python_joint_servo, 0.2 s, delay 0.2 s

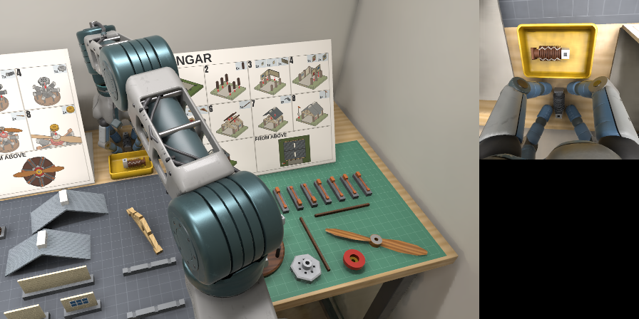R joints 10 -18 63 52 9 64 -37, 747 13 19, 1 -7 -100, 81 59 -3, 43, tips 0 -31 157, 32 0 157, 0 31 157, -31 0 157. Torso joints 574. Base. Camera -57 100 688, 65 -33 -68, -41 -91 5
arm.servo_j([0.174, -0.310, 1.108, 0.909, 0.161, 1.118, -0.643])
arm.gripper.move(0.043)
arm.move_thumb(0.000, -0.031, 0.157)
arm.move_index(0.032, 0.000, 0.157)
arm.move_middle(0.000, 0.031, 0.157)
arm.move_ring(-0.031, 0.000, 0.157)
torso.move(0.574)
base.move(0.000, 0.000, 0.000)

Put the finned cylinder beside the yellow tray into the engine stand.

arm.servo_j([0.172, -0.266, 1.142, 0.835, 0.065, 1.144, -0.611])
arm.move_index(0.031, 0.000, 0.157)
arm.move_ring(-0.030, 0.000, 0.157)
